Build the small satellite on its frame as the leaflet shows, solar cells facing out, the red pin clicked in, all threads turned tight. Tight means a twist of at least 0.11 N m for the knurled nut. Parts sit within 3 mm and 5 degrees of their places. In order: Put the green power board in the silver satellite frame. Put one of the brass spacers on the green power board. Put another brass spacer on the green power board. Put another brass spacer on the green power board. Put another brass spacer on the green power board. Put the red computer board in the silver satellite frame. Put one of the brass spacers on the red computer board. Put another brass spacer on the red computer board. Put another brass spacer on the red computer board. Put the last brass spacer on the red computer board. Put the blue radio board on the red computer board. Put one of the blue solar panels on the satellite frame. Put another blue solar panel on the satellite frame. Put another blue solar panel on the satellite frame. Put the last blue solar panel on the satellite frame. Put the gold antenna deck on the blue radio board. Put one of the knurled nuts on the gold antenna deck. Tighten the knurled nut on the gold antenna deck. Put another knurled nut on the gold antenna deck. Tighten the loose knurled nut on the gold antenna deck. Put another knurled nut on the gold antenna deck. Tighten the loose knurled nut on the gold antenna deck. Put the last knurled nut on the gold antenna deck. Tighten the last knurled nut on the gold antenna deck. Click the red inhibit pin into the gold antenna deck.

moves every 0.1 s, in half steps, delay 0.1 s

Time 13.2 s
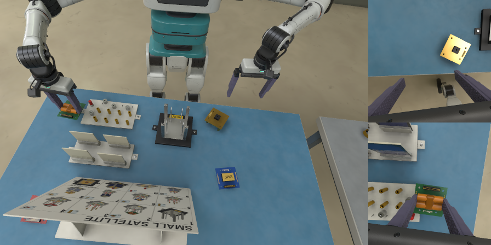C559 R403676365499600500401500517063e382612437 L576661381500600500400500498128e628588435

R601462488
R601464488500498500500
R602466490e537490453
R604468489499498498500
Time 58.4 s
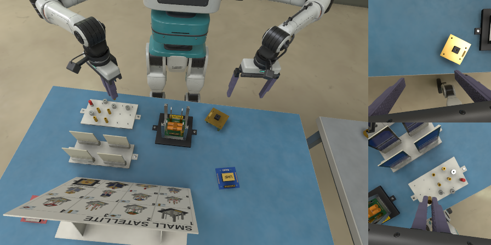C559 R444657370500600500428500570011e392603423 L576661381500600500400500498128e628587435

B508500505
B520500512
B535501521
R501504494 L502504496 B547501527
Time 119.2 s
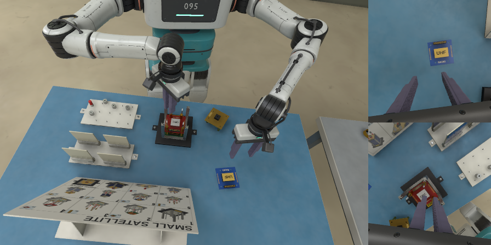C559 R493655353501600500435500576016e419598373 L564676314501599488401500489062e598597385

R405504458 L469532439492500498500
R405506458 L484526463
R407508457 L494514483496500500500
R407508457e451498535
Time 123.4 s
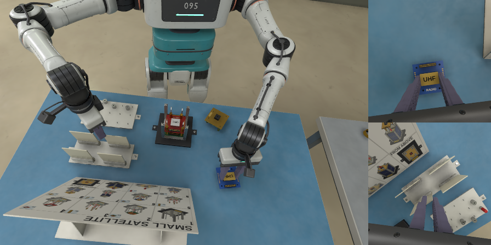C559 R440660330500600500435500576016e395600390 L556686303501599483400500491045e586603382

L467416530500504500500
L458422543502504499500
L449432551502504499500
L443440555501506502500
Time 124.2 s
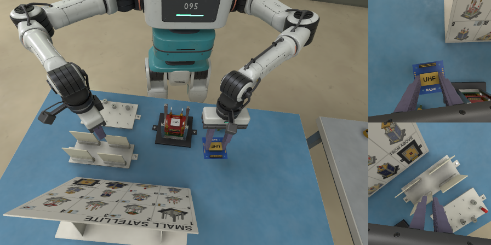C559 R440660330500600500435500576016e395600390 L535657324501599483400500497045e590584385

L431472567500506500500
L431478567503506501500
L428484569503506501500e469478500
L429492568501506502500e465476501
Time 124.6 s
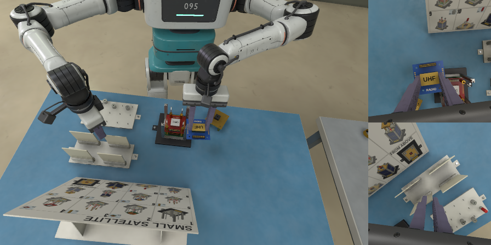C559 R440660330500600500435500576016e395600390 L520652339500599483400500502045e585579385

L433504566500506500500e463488497
L440516559500506500500e464500495
R499500498 L460522537501506502500
L480524517
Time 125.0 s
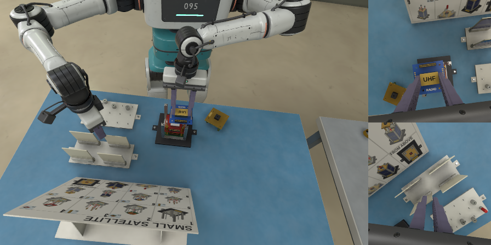C559 R440660330500600500435500576016e395600390 L506653352500599483400501507045e578578384

L493516507
hold
L500500500
hold
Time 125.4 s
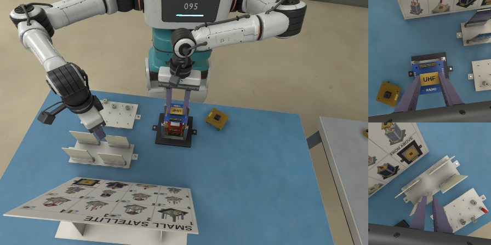C559 R440660329500600500435500576016e395600390 L504656354499599484400500507045e577579384

hold
hold
hold
L502500499
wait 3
L499502498
L499506498500502500500
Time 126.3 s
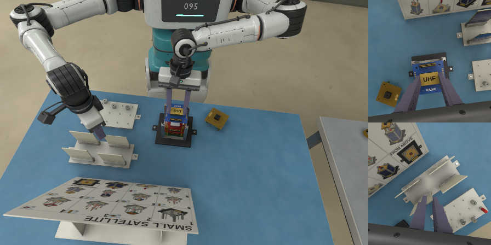C559 R440660329500600500435500576016e395600390 L505656353499599484400500507045e577579384

L498510501
L498510501499502498500
L500510500
L500512500
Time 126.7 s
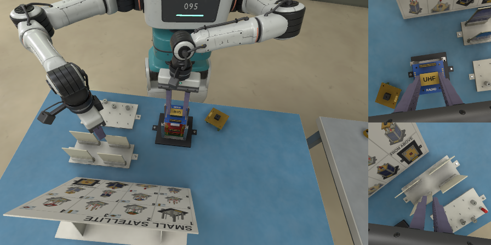C559 R440660330500600500435500576016e395600390 L504658353499599483400501509045e577580384

L500510500
hold
L500500500
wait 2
L500516500
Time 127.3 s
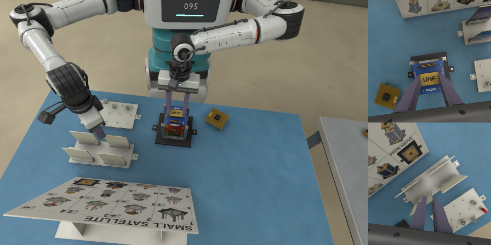C559 R440660329500600500435500576016e395600390 L504660354499599483400501509045e577581383

L500532500
L500538500
L500534500
L500528500
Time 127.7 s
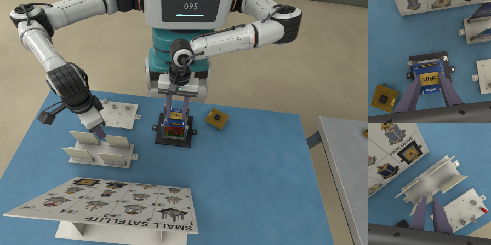C559 R440660329500600500435500576016e395600390 L504666354499599483400501509045e576585382

L500520500
L500510500e500500500
Le498494501
hold
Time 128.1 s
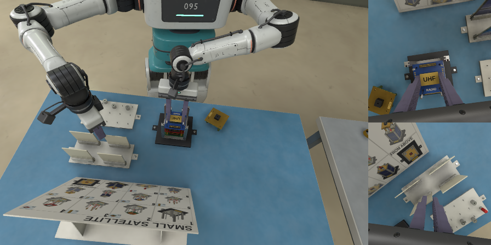C559 R440660329500600500435500576016e395600390 L504670354499599483400500509045e576585382

hold
L500500500500500500510
L500500500500500500507
hold
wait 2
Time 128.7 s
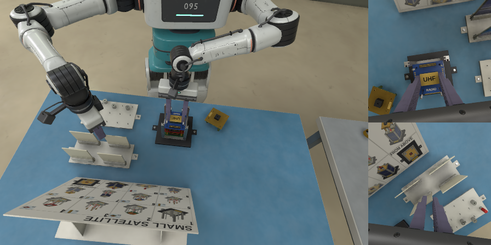C559 R440660329500600500435500576016e395600390 L504670354499599483400500509054e576585382

hold
hold
hold
R506500501500514500504 L500482500
R511498502500532500500 L504464500
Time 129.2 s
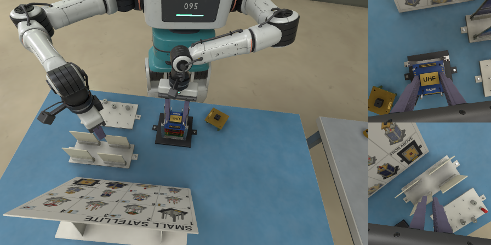C559 R440660330500600500438500579016e395600390 L504668354499599483400500509052e576585382

R523496507500550500500 L526448496503500501500
R532494510500566500500 L550442492504500500500
R537498510500574500500 L574452486504500500500
R534502509500572500500 L589468484504500500500e575486521
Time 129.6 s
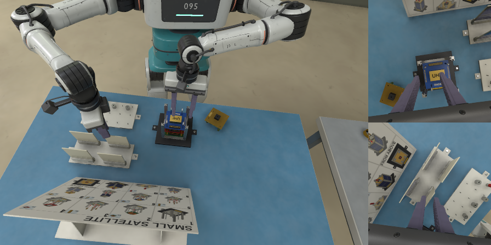C559 R446659331500600500479500598020e397600388 L514657352499599485400500509052e586580385

R525508506500554500500 L598482483504500500500e577492525
R514512503500536500500 L601490484504500500500e576500527
R506510501502518499500 L603496483506500498500e572508528
L601498481e566508529
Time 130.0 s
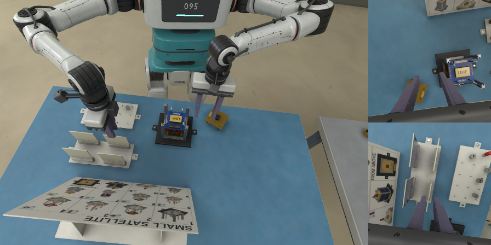C559 R450661332500600500509500600020e398601387 L536654348499599489400500509052e603580391

R500500500500500500500 L600500482503500498500e562510532
L601502484504500500500e555512531
L600506482504500500500e552512533
L601506481503500498500e546512532
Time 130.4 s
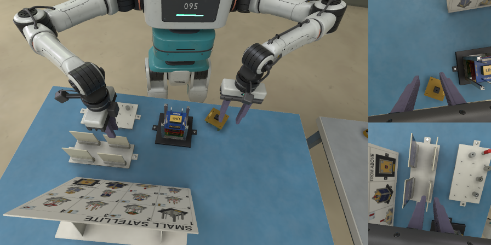C559 R450661332500600500509500600020e398601387 L558655344499600492400499509052e616582398

L600506482503500498500e541510531
L600508482503498498500
L600510482503498498500
L600510482504500500500
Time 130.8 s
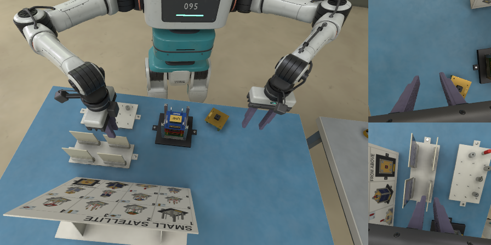C559 R450661332500600500509500600020e398601387 L580657340499600494400500509052e624585404

L601512484504500500500
L600512482503500498500
L595512482503500498500e510508508
L587512485503500498500e505504504
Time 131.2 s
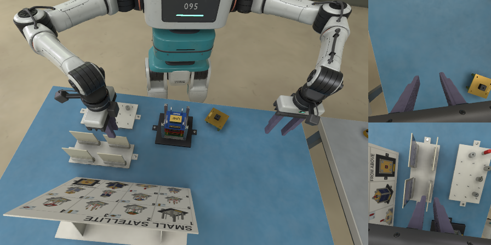C559 R450661332500600500509500600020e398601387 L602659336499600498400500509052e628589408

L565510490503500498500
L541508493
L518502495502500499500
hold
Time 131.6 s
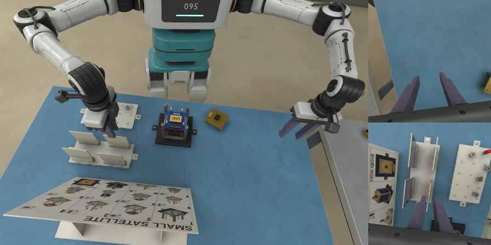C559 R450661332500600500509500600020e398601387 L612661334500600500400500509052e628590408

hold
hold
R499514498
R499530498
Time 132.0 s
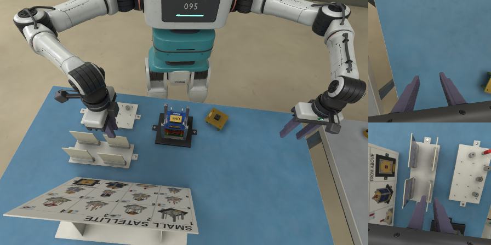C559 R450662332500600500509500600020e398601387 L612661334500600500400500509052e628590407

R499538498
R500534500
R500526500
R500518500
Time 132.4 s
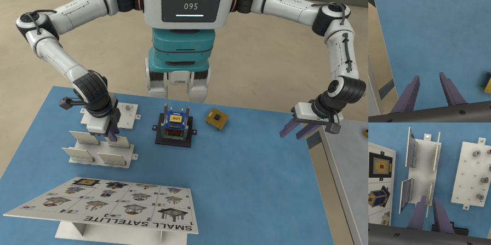C559 R450669332500600500509500600020e398604387 L612661334500600500400500509052e628590407

R500510500
R500504500
hold
R500500500500500500480
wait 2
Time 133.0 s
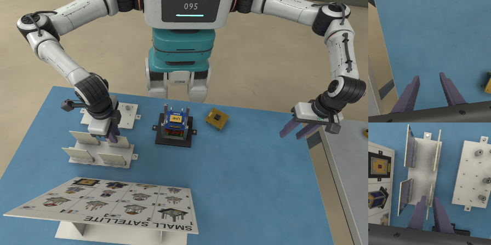C559 R450670332500600500509500600020e398605387 L612661334500600500400500509052e628590407

hold
hold
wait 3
R500492500
R500482500
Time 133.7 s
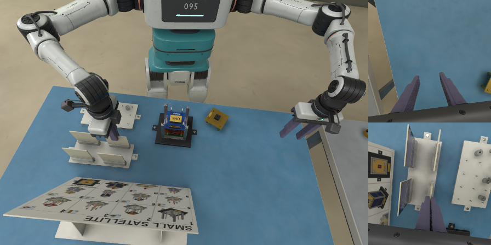C559 R450670332500600500509500600002e398605387 L612661334500600500400500509052e628590407

R502470499
R503460501500496500500
R516452507500476500500
R531446516500454500500
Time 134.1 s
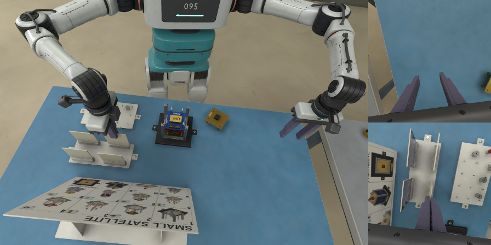C559 R450663332500600500506500600002e399602386 L612661334500600500400500509052e628590407

R550444527500438500500e518470487
R565444535500432500500e524470482
R574448538500432500500
R577452539500432500500
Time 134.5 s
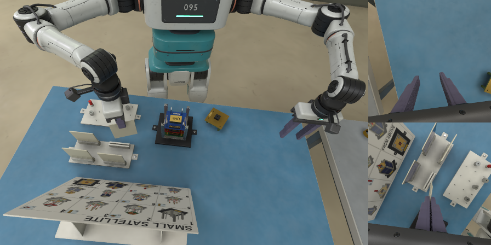C559 R462651338500600499460501592002e404596382 L612661334500600500400500509052e628590408

R578456541502432499500
R578458541502432499500
R578462541500430500500e547462477
R575468540500430500500e547462480
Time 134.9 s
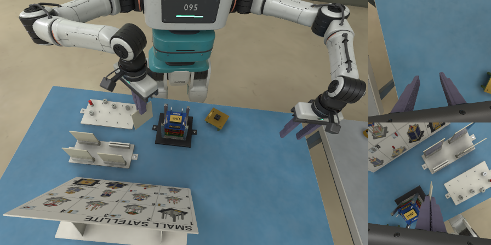C559 R479642347500600500419500559002e414590377 L612661334500600500400500509052e628590407

R565480535502434499500e543478482
R550492527502440499500 L500502500
R531502516502458499500
R514510508500476500500
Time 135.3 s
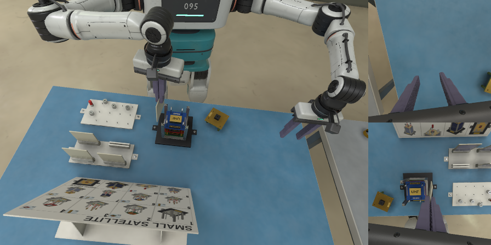C559 R492638354500600500401500516002e422588373 L612661334500600500400500509052e628590407

R504510502499490498500
hold
hold
hold
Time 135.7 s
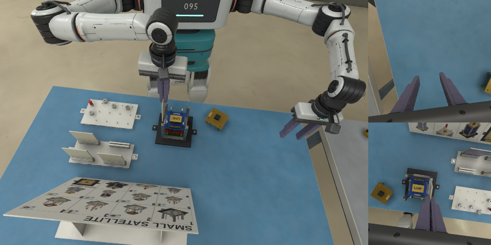C559 R493639355500600500400500509002e422588373 L612661334500600500400500509052e628590407

hold
R499504498
R499508498
R500510500
R500510500
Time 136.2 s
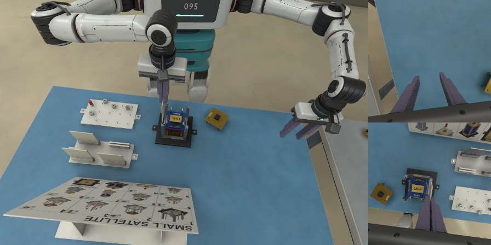C559 R493641354500600500400500509002e421589373 L612661334500600500400500509052e628590407

R500510500
R500510500
R500510500
R500510500
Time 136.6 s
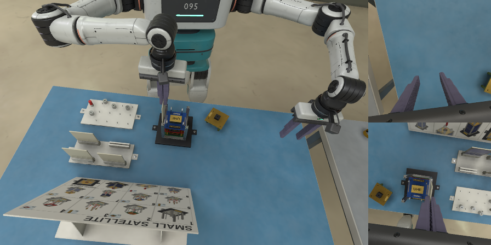C559 R493643354500600500400500509002e421590373 L612661334500600500400500509052e628590407

hold
hold
hold
R500516500
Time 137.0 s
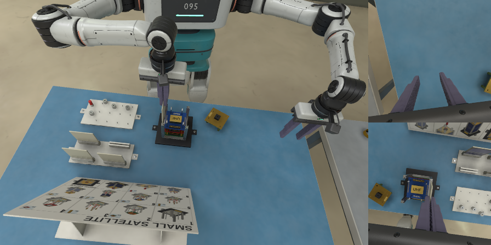C559 R493644354500600500400500509002e421591373 L612661334500600500400500509052e628590407

R500536500
R500554500
R500564500
R500562500
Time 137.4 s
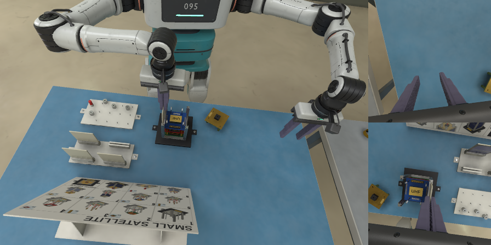C559 R493655354500600500400500509002e420596373 L612661334500600500400500509052e628590407

R500556500
R500546500
R500536500
R500526500
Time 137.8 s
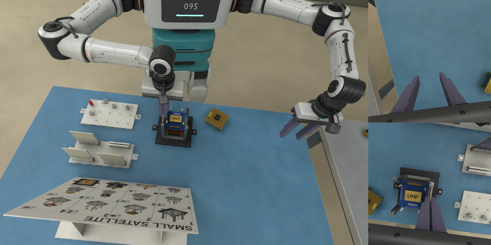C559 R493665354500600500400500509002e420601373 L612661334500600500400500509052e628590407

R500518500
hold
hold
hold
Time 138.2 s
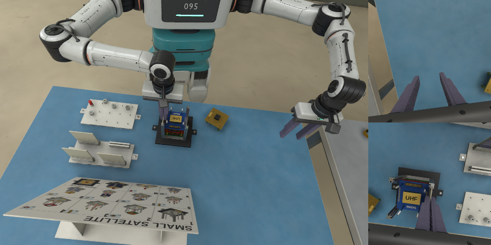C559 R493667354500600500400500509002e420602373 L612661334500600500400500509052e628590407

R500500500501500502510
R500500500501500502508
hold
hold
hold
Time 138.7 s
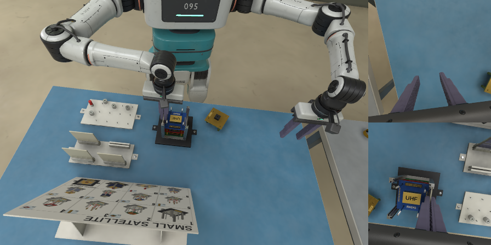C559 R493667354500600500400500509011e420602373 L612661334500600500400500509052e628590407

hold
hold
hold
R500494500
R500484500
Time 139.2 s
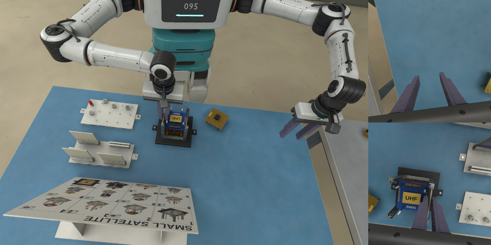C559 R493667354500600501400500509010e420602373 L612661334500600500400500509052e628590407

R500472500
R498464497500496500500
R483456485500474500500
R464456469500450500510
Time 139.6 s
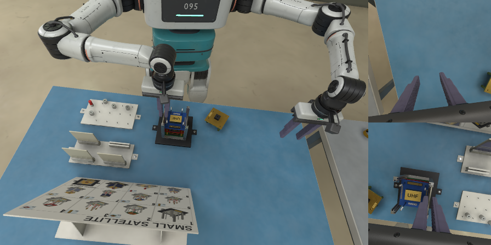C559 R491659353500600500400500501010e419599373 L612661334500600500400500509052e628590407

R445466450500436500500
R433478438500432500500
R425490434500432500500
R425498434500434500500
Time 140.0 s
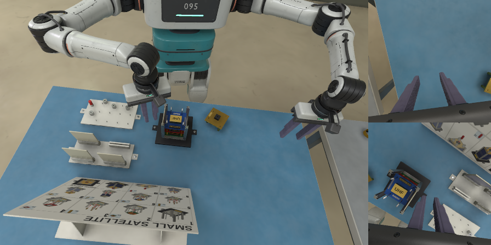C559 R478654341500600500411500454020e413597376 L612661334500600500400500509052e628590407

R425502434500436500500
R425506434500436500500
R424510432498434501500
R427514433497432499500
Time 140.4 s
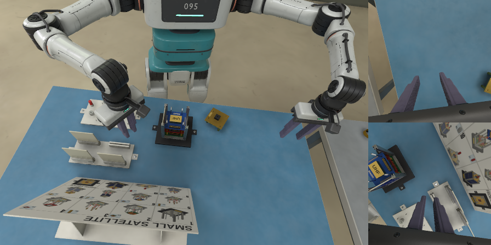C559 R461655326500600501443501418020e409599379 L612661334500600500400500509052e628590408

R434520440497432499500
R444524448498436501500
R464522466498452501500
R482516483498468501500
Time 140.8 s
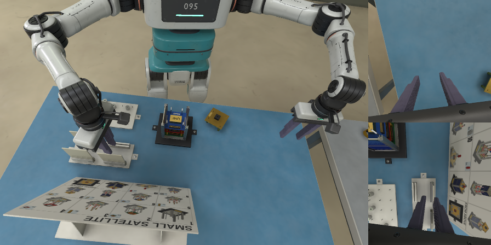C559 R449660315501600500484501401020e409601378 L612661334500600500400500509052e628590408

R494508494498484501500
R499502498
hold
hold
R500514500e500498500
